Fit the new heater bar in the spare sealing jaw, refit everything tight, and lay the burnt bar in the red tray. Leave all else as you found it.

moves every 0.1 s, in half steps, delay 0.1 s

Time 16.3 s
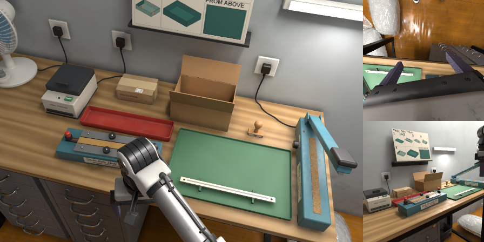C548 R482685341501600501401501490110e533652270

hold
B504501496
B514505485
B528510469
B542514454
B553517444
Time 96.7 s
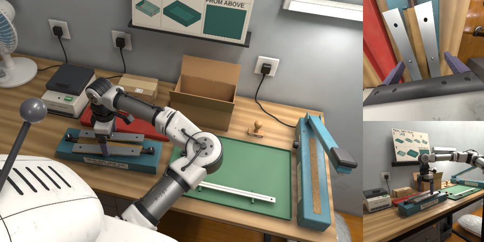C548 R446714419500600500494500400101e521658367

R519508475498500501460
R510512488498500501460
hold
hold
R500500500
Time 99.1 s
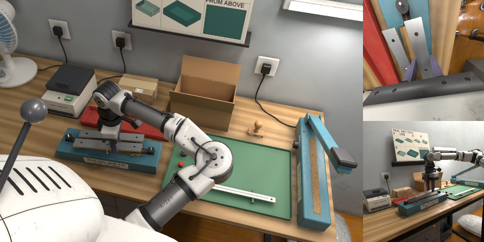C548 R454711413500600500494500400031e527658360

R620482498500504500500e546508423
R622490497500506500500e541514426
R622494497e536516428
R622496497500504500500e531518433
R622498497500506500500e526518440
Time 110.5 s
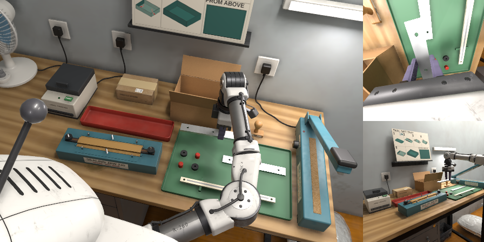C548 R546709427499600499483499402031e541668338

R615532498501504497500e498518514
R611542498502504499500e497522521
R605552499502504499500e496528531
R589564500e494532532
R567572500499502498500
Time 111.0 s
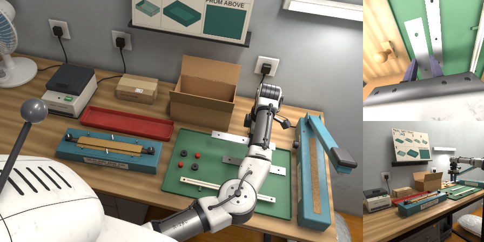C548 R574720427499600500479500402031e540673343

R538570501
R514562502
R501546502
R498530501
R498514501
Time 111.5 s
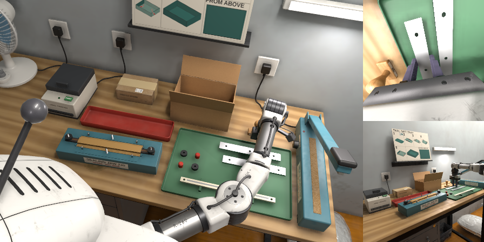C548 R581735427500600499478499402031e540682346

hold
hold
R500500500
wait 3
R500502500500500500510
R498502501
R498504501
hold
hold
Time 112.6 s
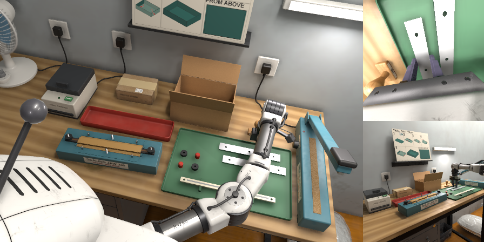C548 R581736427500600500478500402038e540682346

hold
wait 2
R500486500
R498470501
R489444501
R475426499501500502497
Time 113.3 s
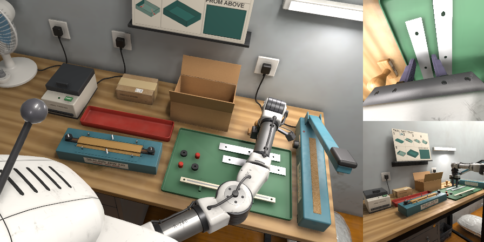C548 R580732427500600500478500402041e540681346

R445420497e506458472
R417428495500498500500e510460462
R395442497e508464458
R386454497
R381466495499498503500
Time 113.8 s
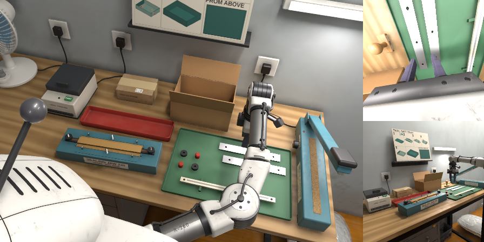C548 R562715426501600500479500402038e541672339

R381472495e503486483
R379476496e499482489
R377480495498498501500e496482497
R377486495e496488504
R375488496e494492514
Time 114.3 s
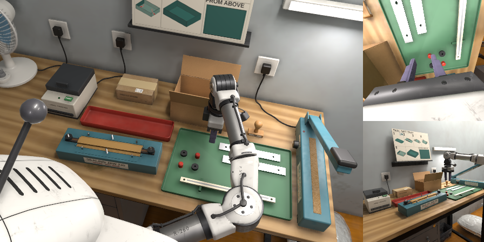C548 R532709424500600500481500402038e542668335

R375490496501498502500e492490520
R375492496e488488526
R377496497e487490531
R377498497498498501500e482488540
R377502495498496501500e479488544
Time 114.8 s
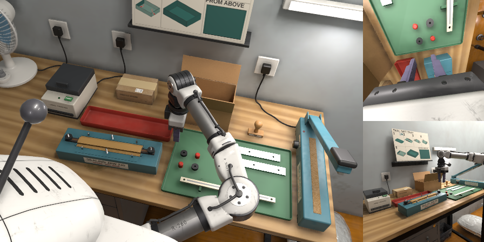C548 R501707423500600500482501402038e539665340

R377504495e475486548
R377508495e472490552
R379510496e468490556
R386514495e466494557
R397518496500498500500e465496556
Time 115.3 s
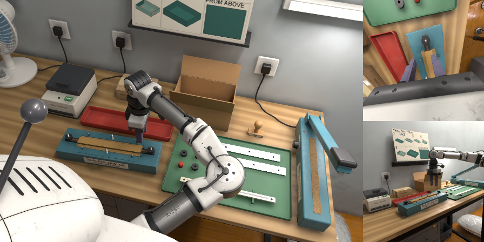C548 R471708421500600500483500401038e533662353

R418524497e471502546
R441526498e477504534
R466526499
R484520499
R496512500
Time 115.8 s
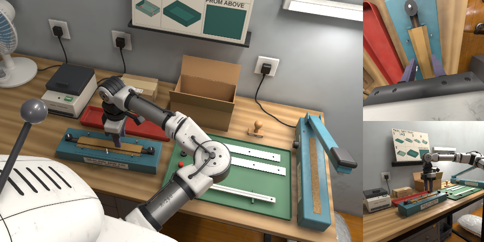C548 R455714420500600500484500401038e526662363

hold
R500502500
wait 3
R501508502
R501518502
R500528500
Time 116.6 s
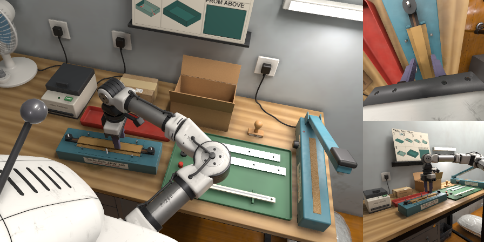C548 R454716420500600500484500401038e526663364

R500532500
R500528500
R500520500500500500482
R500510500
hold
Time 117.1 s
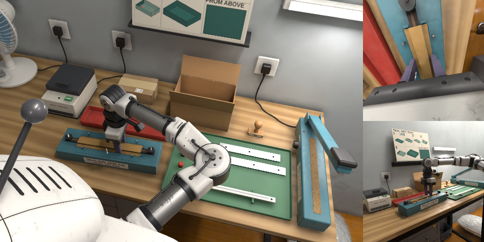C548 R454723420500600500484500401038e526667365

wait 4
R500498500500500500493
R500498500500500500504
hold
R500500500
hold
R500494500
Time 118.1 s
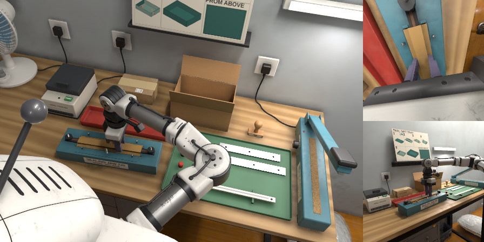C548 R454723420500600500484500401025e526667365

R500480500e498486496
R500462500e497476495
R500442500e495468494
R521436496e505470479
R555442490
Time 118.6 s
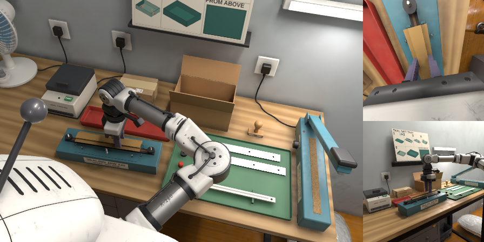C548 R454714420500600500484500401025e526663364

R588458483
R606476478501502502500e547506425
R611488476e546508419
R614492477500502500500e541512421
R614494477e535516427
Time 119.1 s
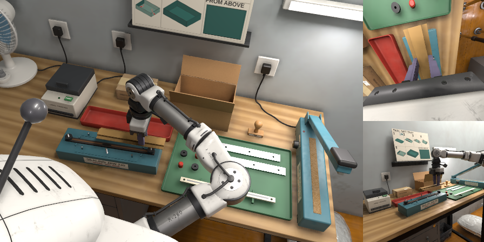C548 R478706416499600501483500401025e535662348

R615498476e530516427
R614500477500502500500e525514429
R614502477e520514434
R614504478e516510438
R614506477499502498500e508486436
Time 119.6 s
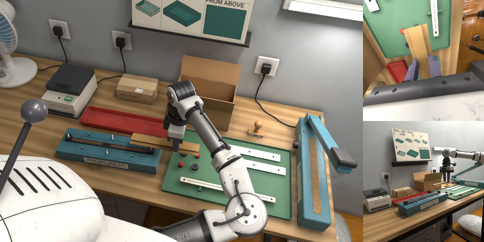C548 R507706410499600500482500402025e543666330

R614506477e504484442
R614508477500502500500e504496451
R614512477500502500500e507514456
R614514477e507520465
R612516477502502499500e505518470
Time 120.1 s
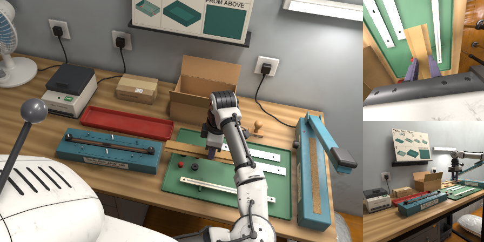C548 R535708405499600500481500402025e545665317

R612520477e504516478
R612524477499502498500e504518485
R610528478499502498500e504520496
R606536480e504522500
R604544479502502499500e504524500
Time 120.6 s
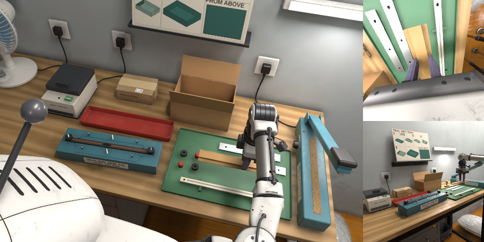C548 R564714399499600500479499402025e546670312

R591554481e505530502
R572568486e505534506
R544570494
R519568497
R503552501
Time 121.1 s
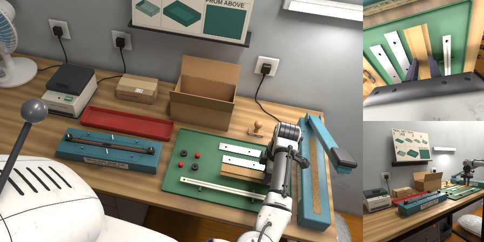C548 R582729396499600500478500402025e547678312

R498536501
R499520503
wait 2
R500504500500500500511
hold
R500502500
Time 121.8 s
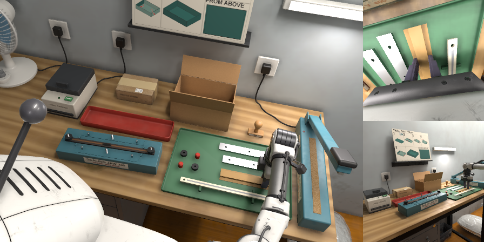C548 R582736396500600500478500402025e547683312

hold
hold
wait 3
R498488501
R498472501500502500500
R493448504500512500500e498468505
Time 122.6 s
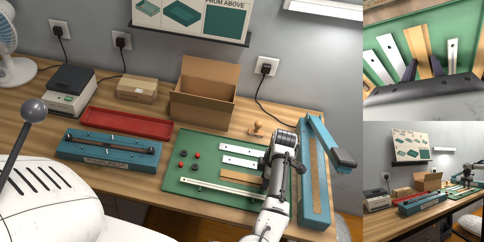C548 R582735396500600500478500402036e547683312

R484430504500528500500e496456502
R457420508500554500500e496450500
R431422514500578500500e494454496
R410434521498594501500e493458499
R399446522498604501500e492460497
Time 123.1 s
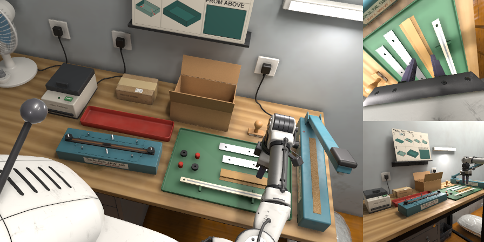C548 R574719398500600501447501415036e546673312

R394460522498610501500e491460500
R393468523500612500500e490460507
R394476524500614500500e488458513
R394480524501614502500e487458515
R395484523499614503500e483450520
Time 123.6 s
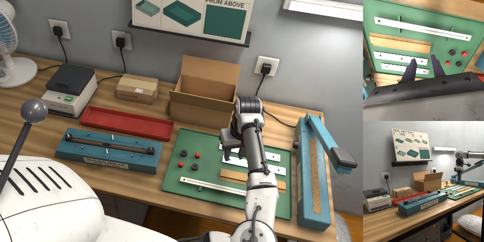C548 R548709403501600500400501493036e544662312

R394488522499614503500e480450523
R393492523500614500500e479450529
R391496523500614500500e474448533
R394498524500610500500e481466538
R395500523500604500500e489490546
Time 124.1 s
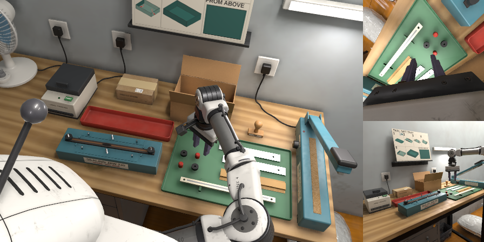C548 R521706408501600500439500579036e539649319

R394504522501600502500e501522555
R391508523501600502500e507546568
R394516522500590500500e507560577
R405520521500576500500e496540572
R425524515500548500500e487514554
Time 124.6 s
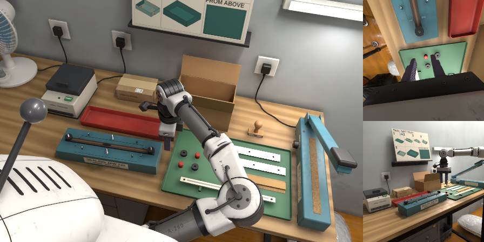C548 R494707413501600500520500598036e538654334

R443526511500522500500
R466526508
R485524505
R496514502
hold
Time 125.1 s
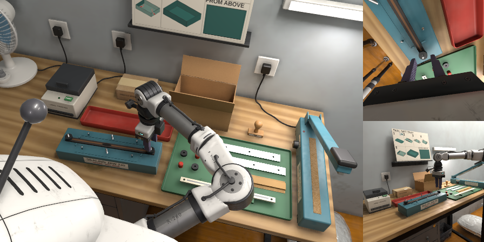C548 R482714416501600500541500591036e536657343

R500500500
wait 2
R501508497
R501518497
R501528497
R500532500500498500500
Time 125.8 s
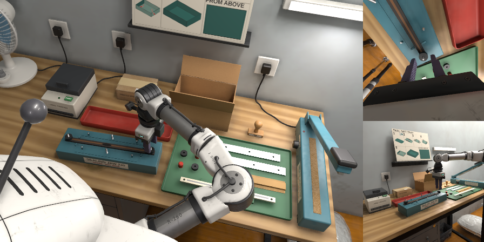C548 R482716416501600500541500591036e536658343

R500528500
R500520500500500500482
hold
hold
hold
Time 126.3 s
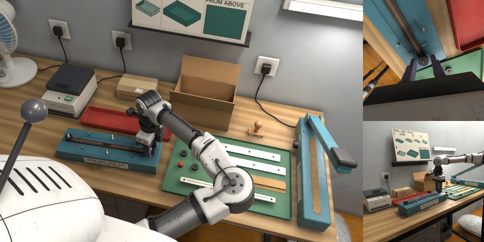C548 R482722416501600500540500591036e537661344

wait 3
R500500500500500500493
hold
hold
R500500500501456502490e501508502
R500500500501410502500
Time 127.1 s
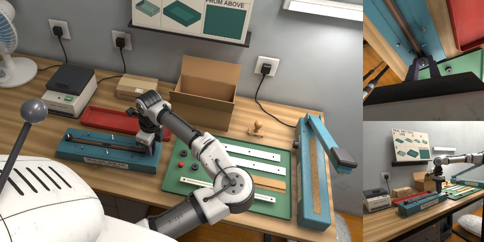C548 R482722416501600500539500592024e537661344

R500500500501386502500
R500500500500384500500e505530506
R500500500500384500500
R500500500500384500500e502524508
R500500500498384501500
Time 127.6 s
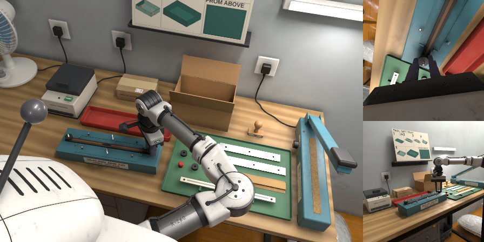C548 R482722416501600500446500584024e538668345

R500500500498384501500e503522505
R500500500498384501500
R500500500501384502500e502522504
R500500500501384502500
R499500498501384502500
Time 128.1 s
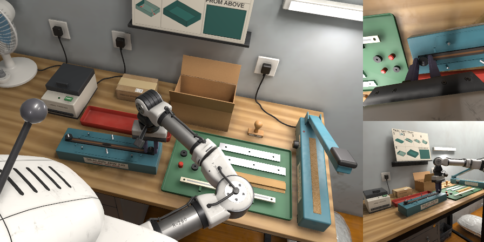C548 R482721416500600500400500499023e539674346

R499500498498384501500e499520507
R499500498498384501500
R500500500500384500500e499486498
R500500500500384500500e500480496
R500500500500384500500
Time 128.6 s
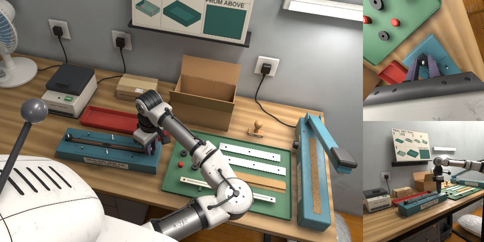C548 R482721416501600500447501415023e539678347

R500500500498382501500e500516504
R499500498499382503500e499508503
R499500498499384503500e500484496
R499500498500384500500e499488498
R500500500500384500500e502506499
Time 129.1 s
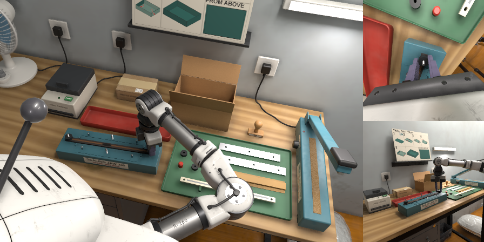C548 R482721416500600500544500410023e539677347

R500500500501384502500
R500500500499384503500e500500500
R500500500499384503500e500482496
R500500500501384502500e500486496
R500500500501384502500
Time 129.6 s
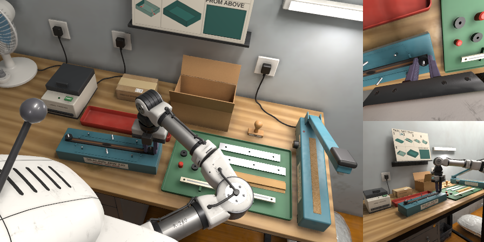C548 R482721416501600500599499489023e539677347

R500500500501390502510
R500500500501426502509e501516502
R500500500500476500500
R500500500500540500500
R498500501500588500500e499486498
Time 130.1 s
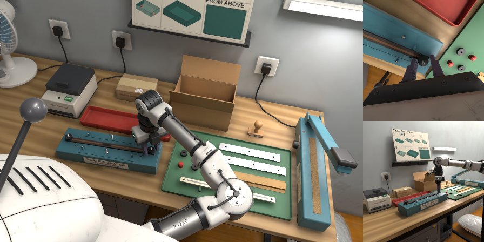C548 R482721416501600500589499546033e539679347

R500500500500614500500e501478493
R500498500500620500500
R500500500500620500500e499476494
R500500500500620500500
R500500500500620500500e498470492
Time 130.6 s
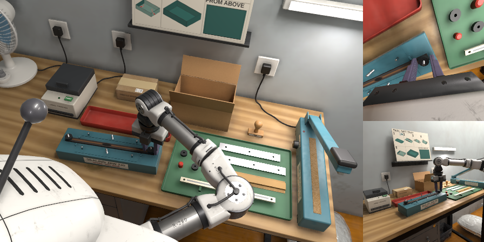C548 R482721416500600500588500452032e539675346

R500500500500620500500
R500500500499620498500e496470496
R500500500499620498500
R500498500499620498500e495466494
R500498500500620500500
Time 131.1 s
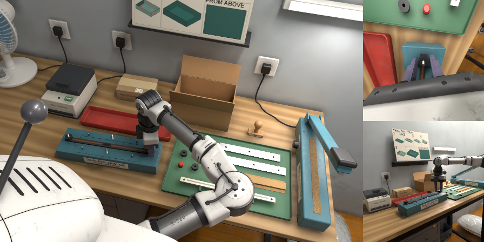C548 R482721416501600500503500400032e538668345

R500500500500620500500e494464492
R500500500500620500500
R500500500499620498500e492464493
R500500500499620498500e497492499
R500500500502620499500
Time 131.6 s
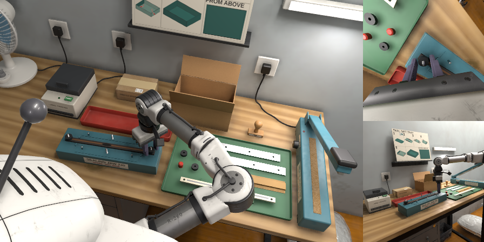C548 R482721416501600500415500447032e537660343

R500500500500620500500e501498497
R500500500500620500500e501504502
R500500500500620500500
R500502500500620500500e502506499
R500498500499620498500e502502499
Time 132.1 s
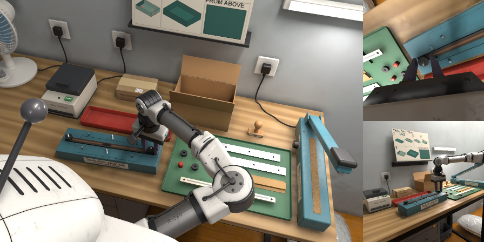C548 R482721416500600500411500546032e537659343

R500500500499618498500
R500500500500618500500e502504499
R500500500500620500500
R500500500500620500500
R500498500501620497500
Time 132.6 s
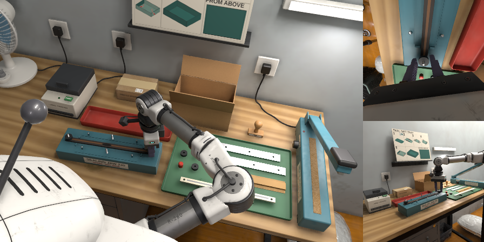C548 R482721416500600500495500600032e537660343

R500500500501612497500
R500500500500574500500
R500500500
R500500500500506500500
hold
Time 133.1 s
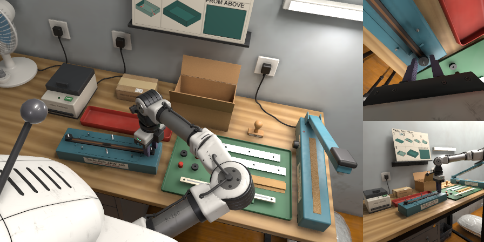C548 R482721416500600500555500583032e535654343

hold
hold
R500500500500498500484
R500500500500490500500
R500500500501452502500e504512500
R500500500501410502500
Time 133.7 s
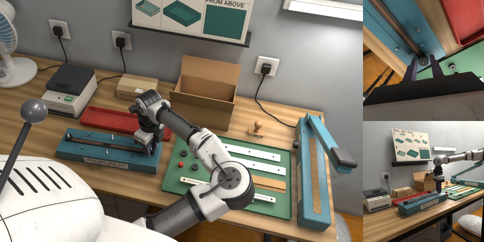C548 R481721416501600500551500586026e535655343

R500500500500386500500e512534505
R500500500500382500500
R500500500498380501500e507534510
R500500500498380501500
R500500500498380501500e505528506
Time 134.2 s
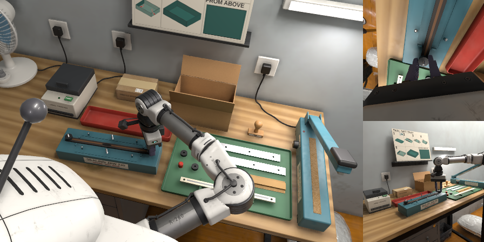C548 R482721416501600500457500590024e537662344

R500500500500380500500
R500500500501380502500e504528504
R500500500499382503500
R500500500498382501500e504526504
R500500500500380500500
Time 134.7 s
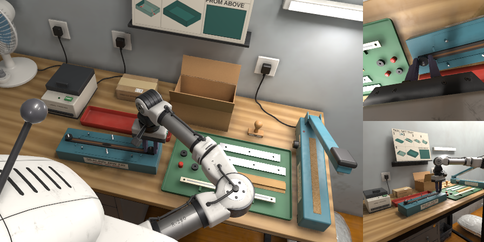C548 R482721416500600500400500510024e539670345

R500500500501380502500e504526503
R500500500501380502500
R500500500501380502500e503520501
R498500501500380500500
R497500499500380500500e500516504
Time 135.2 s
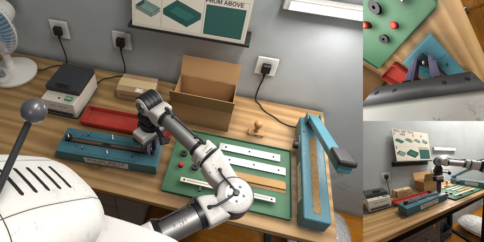C548 R482721416500600500441501419024e539677347

R498500501498380501500e501490497
R499500498499380503500e500484496
R500500500499382503500
R500500500501382502490e501516502
R500500500500380500500e498494501
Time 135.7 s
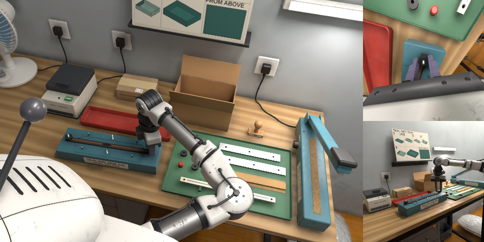C548 R482721416500600500539500408023e539677347

R500500500500380500500e500482496
R500500500500380500500e501494497
R500500500501380502500
R500500500501380502500e500520504
R498500501501380502500
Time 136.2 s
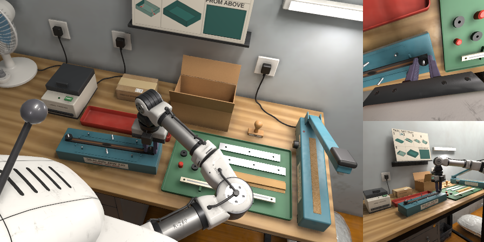C548 R482721416500600500599500487023e539677347

R498500501501388502510e498514505
R498500501501426502509
R498500501501474502500
R498500501501538502500
R500500500500588500500e499486498
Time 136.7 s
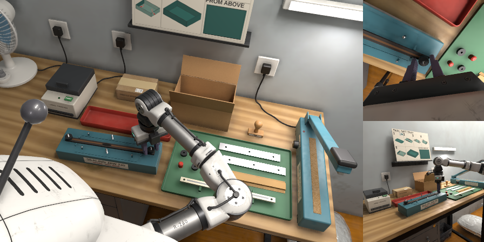C548 R481721416501600500589499546032e539681348

R502500499500616500500
R500500500500620500500e498476496
R500500500500620500500
R500500500499620498500e498474496
R502500499500620500500
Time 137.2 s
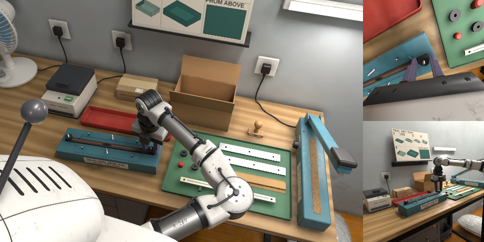C548 R481721416500600500588500452032e539676347

R500500500500620500500e499476494
R500500500500620500500
R500500500499620498500e496468496
R500500500499620498500
R500500500500620500500e495466494
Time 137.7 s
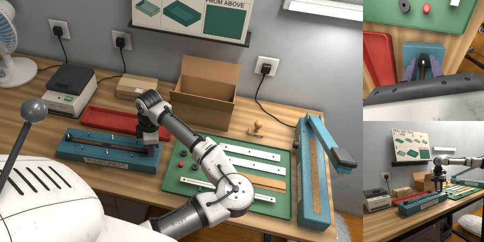C548 R481721416501600500503500400032e539671345

R500500500500620500500
R502498499500620500500e494466492
R500500500500620500500
R500500500500620500500e490462494
R500500500500620500500
